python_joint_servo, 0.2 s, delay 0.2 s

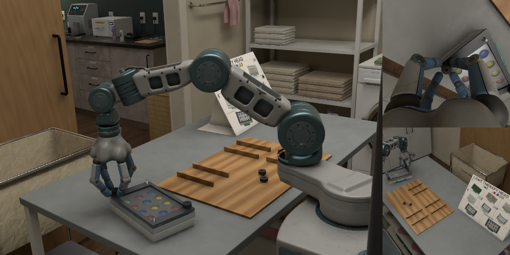R joints 18 -48 47 63 -1 69 -140, 647 202 73, 0 0 -100, -99 16 0, 32, tips 0 -26 157, 25 0 157, 0 25 157, -25 0 157. Torso joints 579. Base. Camera -276 959 634, 61 -73 -32, -78 -63 -5
arm.servo_j([0.313, -0.843, 0.828, 1.102, -0.010, 1.213, -2.438])
arm.gripper.move(0.032)
arm.move_thumb(0.000, -0.026, 0.157)
arm.move_index(0.025, 0.000, 0.157)
arm.move_middle(0.000, 0.025, 0.157)
arm.move_ring(-0.025, 0.000, 0.157)
torso.move(0.579)
base.move(0.000, 0.000, 0.000)

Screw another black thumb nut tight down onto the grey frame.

arm.servo_j([0.330, -0.864, 0.839, 1.082, -0.007, 1.224, -2.961])
arm.gripper.move(0.020)
arm.move_thumb(0.000, -0.020, 0.157)
arm.move_index(0.019, 0.000, 0.157)
arm.move_middle(0.000, 0.018, 0.157)
arm.move_ring(-0.018, 0.000, 0.157)
